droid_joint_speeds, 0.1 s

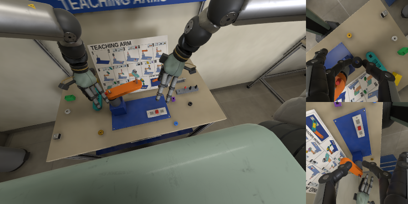R joints 130 52 -117 132 -53 20 7, 431 -120 1111, 9 40 -91, -98 21 0, 23, tips 0 -22 144, 23 101 131, 0 19 146, -23 102 129. L joints 125 25 -131 106 -74 32 27, 470 220 1044, -20 19 -96, 67 74 1, 23, tips 0 21 145, 23 -78 145, 0 -19 146, -23 -88 141. Torso joints 776. Base. Camera 121 -15 1487, 49 -11 -86, -22 -98 0

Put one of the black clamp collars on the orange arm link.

[-0.02, 0.00, -0.01, 0.00, 0.01, -0.02, -0.01, 0.82, 0.000, 0.000, 0.000, 0.000, 0.000, 0.000, 0.000, 0.000, 0.000, 0.000, 0.000, 0.000, 0.20, -0.60, 0.18, -0.26, -0.13, 0.37, -0.32, 0.94, 0.000, 0.000, 0.000, 0.000, 0.000, 0.000, 0.000, 0.000, 0.000, 0.000, 0.000, 0.000, 0.007, 0.000, 0.000, 0.00]
